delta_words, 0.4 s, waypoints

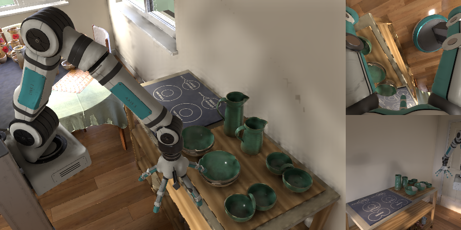R -42 788 626, 0 100 0, -68 0 73, 158, tips 0 -116 127, 112 -36 129, 69 95 129, -69 95 129, -112 -36 129. Base. Camera 1900, -4 61 79, 100 6 0

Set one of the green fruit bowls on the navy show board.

R right 17 down 14 away 23 cw 1t500508506i490503507m494492507r506492507l510503507
